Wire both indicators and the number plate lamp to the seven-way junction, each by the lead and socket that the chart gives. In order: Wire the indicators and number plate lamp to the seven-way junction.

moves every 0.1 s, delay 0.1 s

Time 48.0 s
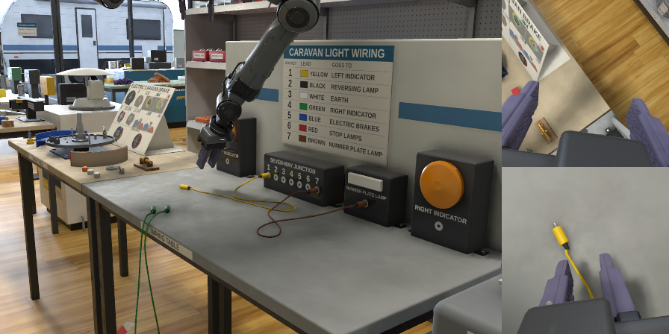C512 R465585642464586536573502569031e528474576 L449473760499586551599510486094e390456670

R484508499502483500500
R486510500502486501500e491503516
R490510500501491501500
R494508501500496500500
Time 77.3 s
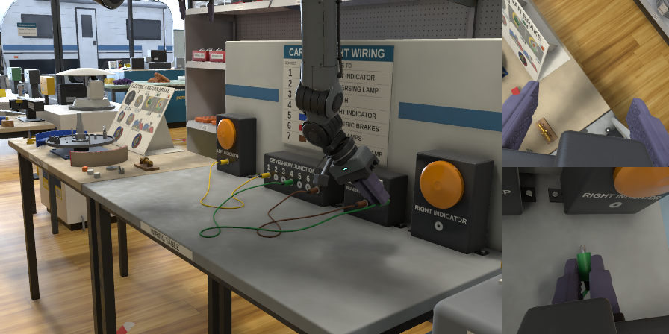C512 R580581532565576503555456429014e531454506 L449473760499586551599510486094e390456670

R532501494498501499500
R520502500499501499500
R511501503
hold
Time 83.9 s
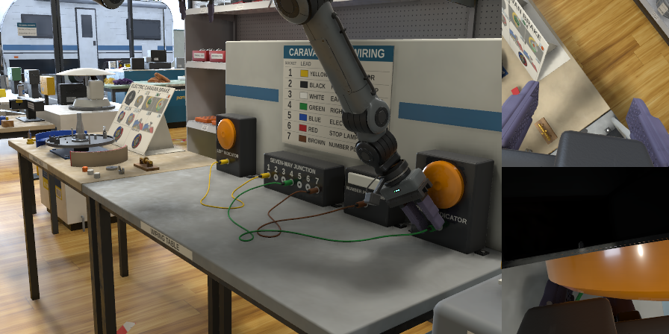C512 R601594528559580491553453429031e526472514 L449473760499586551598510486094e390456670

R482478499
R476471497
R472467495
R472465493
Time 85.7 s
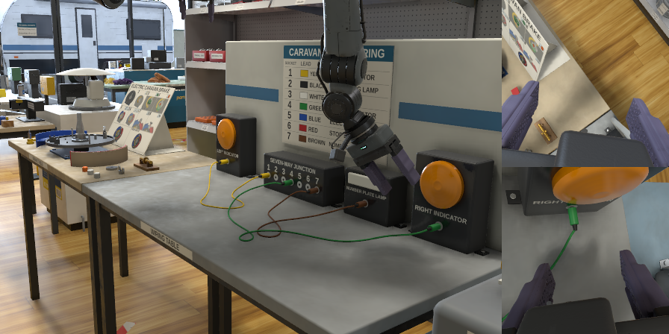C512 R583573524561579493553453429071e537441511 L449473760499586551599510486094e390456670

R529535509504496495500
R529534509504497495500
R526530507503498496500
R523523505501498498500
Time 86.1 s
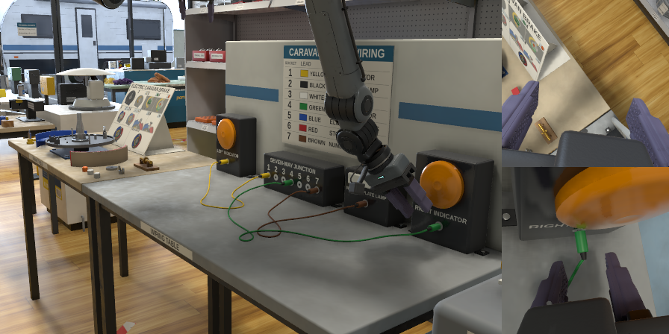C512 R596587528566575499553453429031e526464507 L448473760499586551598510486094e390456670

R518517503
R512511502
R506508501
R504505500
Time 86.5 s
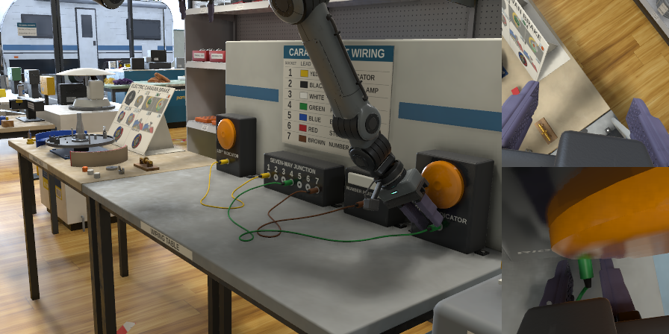C512 R601593529566575500553453430031e523473512 L449473760499586551599510486094e390456670

R503503500
hold
R500500500
R500499500500500500470
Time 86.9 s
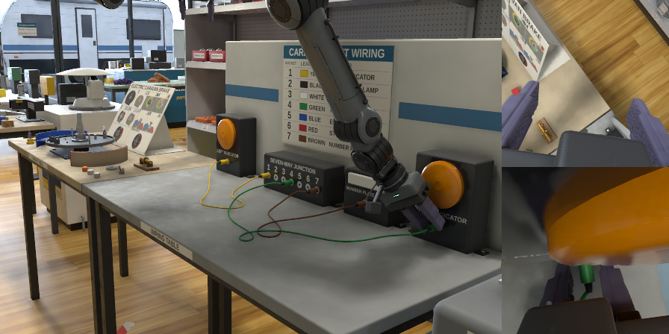C512 R602594529566575500553453430031e523475512 L449473760499586551598510486094e390456670

hold
hold
hold
hold
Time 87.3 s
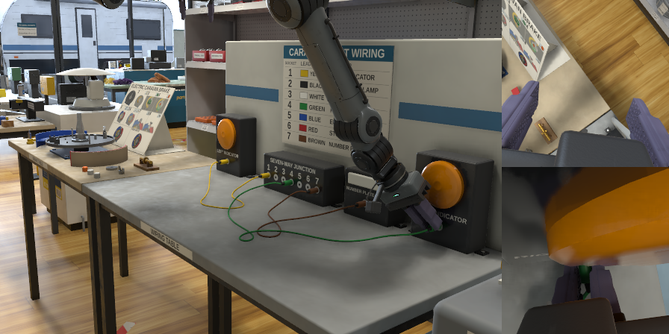C512 R602594529566575500553453430014e523474512 L449473760499586551599510486094e390456670

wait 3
R502500502
R504499503
R506499505
R508498507
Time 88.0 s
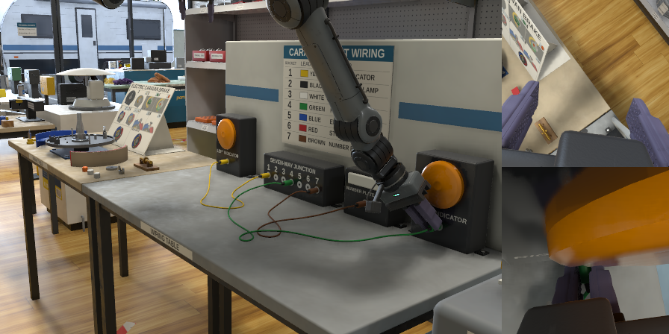C512 R602594529566575500554453430014e523474513 L448473759499586551598510486094e390456670

R510498508
R511498509
hold
R510498508
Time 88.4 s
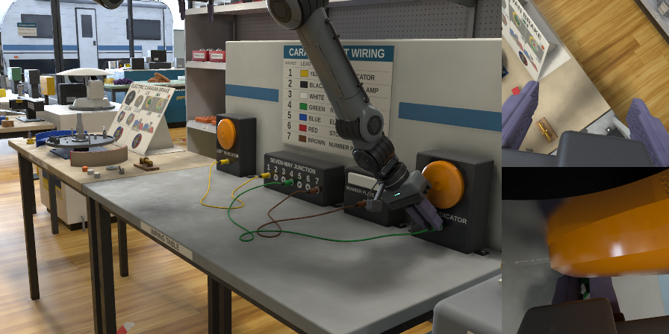C512 R603594530565576499553453430014e523474513 L448473759499586551598510486094e390456670

R507498505
R503499503
R500499500e501499500
R498500499
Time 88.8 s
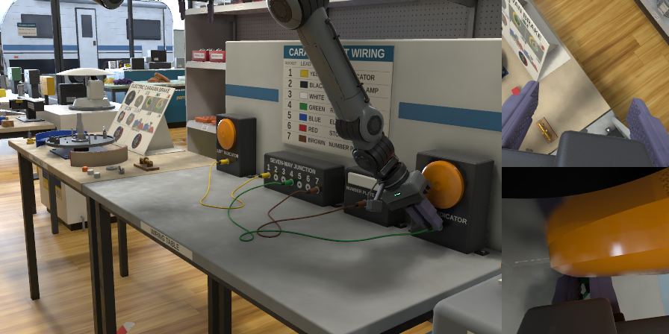C512 R603594530566575499553453430014e524474513 L448473759499586551599510486094e390456670

R497500499
hold
hold
R497500499500500500517
hold
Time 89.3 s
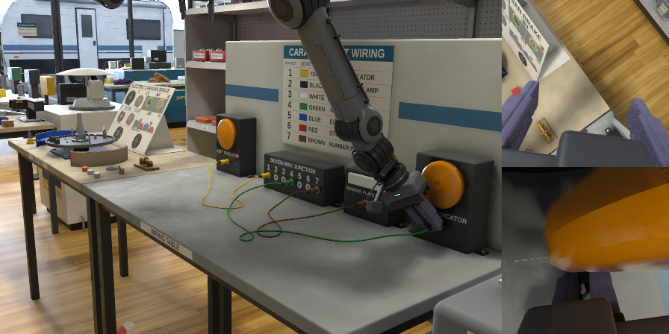C512 R603594529566575500553453430014e523474513 L449473760499586551599510486094e390456670

hold
hold
hold
hold
R497495499
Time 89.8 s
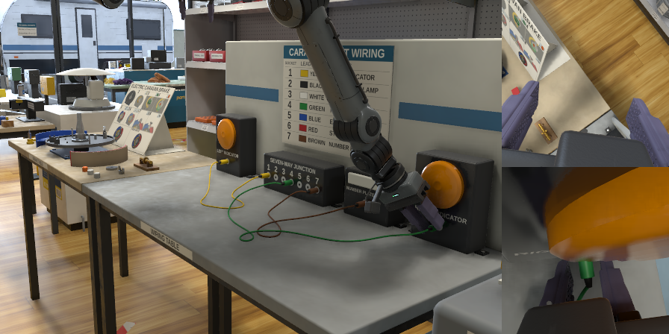C512 R602594529566575500553453430031e523474513 L449473759499586551598510486094e390456670

R489488498
R480480496
R473473495
R470468493
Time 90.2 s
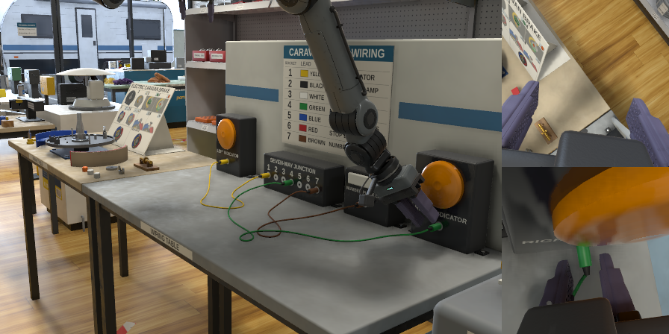C512 R595587528566575500553453430031e528461506 L449473760499586551598510486094e390456670

R469467490
R472470490500500500540
R477476492
R484483494
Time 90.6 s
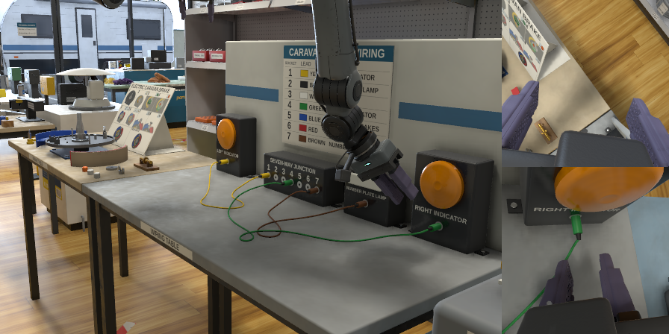C512 R582573524566575500553453430031e535443508 L449473759499586551599510486094e390456670

R491490496
R497495498
R499498499
hold
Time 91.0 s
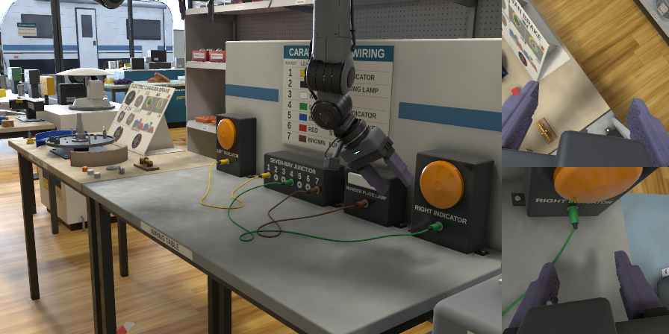C512 R579569522566575500553453430071e537439510 L449473760499586551599510486094e390456670

hold
hold
hold
hold
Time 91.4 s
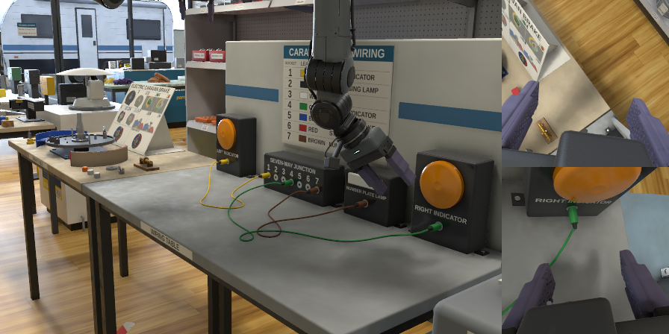C512 R579569522566575500553453430071e537439510 L449473760499586551599510486094e390456670

hold
hold
hold
hold
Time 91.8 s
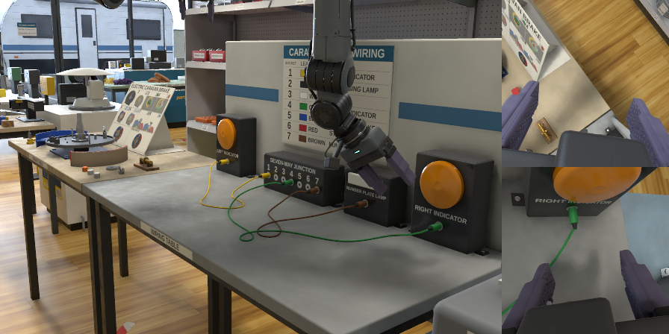C512 R579569522566575500553453430071e537439510 L449473760499586551599510486094e390456670

done
